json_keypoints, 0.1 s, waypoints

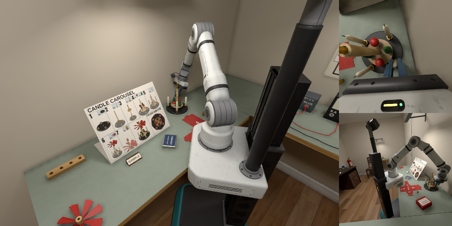R 318 -486 70, 25 24 -94, 70 -71 0, 12. Base. Camera 156 649 725, 15 -80 -58, -98 -18 -1
{"arm": {"points": [288.3, -515.9, 182.6, 306.7, -475.2, 70.2, 328.9, -497.8, 70.1]}, "base": [0.0, 0.0, 0.000]}

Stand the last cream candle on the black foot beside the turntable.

{"arm": {"points": [289.2, -516.2, 180.8, 307.5, -476.1, 68.2, 328.2, -497.1, 68.0]}, "base": [1.2, 0.0, 0.000]}
